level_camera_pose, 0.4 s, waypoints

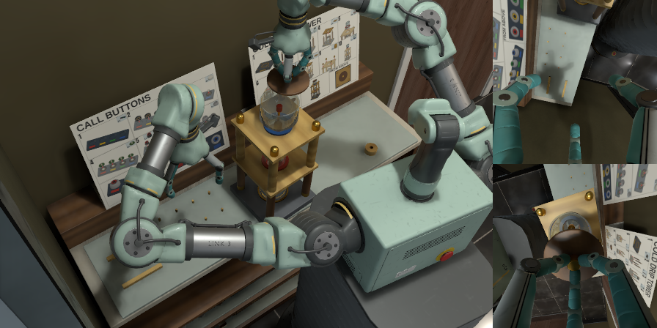R 100 846 931, 1 100 0, 15 -1 99, 14, tips 0 -16 144, 12 7 144, -13 7 144. L -129 974 723, 0 100 0, 98 0 -19, 114, tips 0 65 146, 57 -33 147, -57 -32 147. Base. Camera 1345, 0 79 61, 100 0 0
R525712483501600500515499599014t500500500i500500500m500500500 L468743431500600500598500481114t500500500i500500500m500500500 B500500500

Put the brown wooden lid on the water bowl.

R520721478500600500515500599015t500524485i471483475m528481477 L468743431500600500598500481115i500501500
